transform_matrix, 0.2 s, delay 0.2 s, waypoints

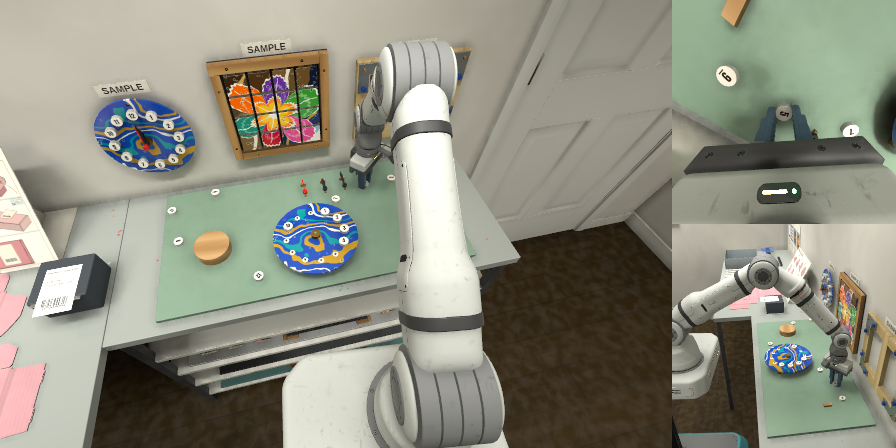R 678 -27 27, 0 -1 -100, -77 64 0, 22. Base. Head -7 53. Camera -3 141 748, 59 -7 -80, -12 -99 0
matrix: -0.641 -0.767 -0.001 0.678 -0.767 0.641 -0.006 -0.027 0.005 -0.003 -1.000 0.027; gripper: 0.022
base: 0.000 0.000 0.000
head: -0.119 0.930

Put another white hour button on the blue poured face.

matrix: -0.722 -0.692 -0.002 0.664 -0.692 0.722 -0.006 -0.021 0.005 -0.004 -1.000 0.072; gripper: 0.000
head: -0.117 0.929
